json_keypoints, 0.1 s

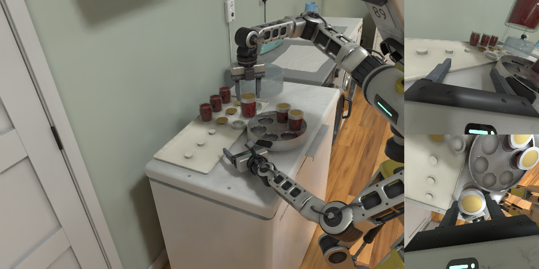R 423 -329 1070, 1 0 -100, -100 -5 -1, 59. L 477 -261 897, 37 -93 -9, -93 -37 0, 90. Base. Camera 566 759 1619, 3 -84 -54, -99 3 -10
{"right": {"points": [422.2, -329.3, 1190.4, 462.5, -327.0, 1070.7, 383.7, -330.8, 1070.2]}, "left": {"points": [432.7, -150.0, 907.8, 425.7, -281.4, 897.2, 528.1, -240.6, 897.2]}, "base": [0.0, 0.0, 0.000]}

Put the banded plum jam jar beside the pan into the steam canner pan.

{"right": {"points": [386.5, -380.6, 1185.2, 420.1, -372.0, 1065.3, 353.0, -389.1, 1065.2]}, "left": {"points": [432.9, -149.8, 907.9, 425.8, -281.2, 897.5, 528.2, -240.6, 897.5]}}
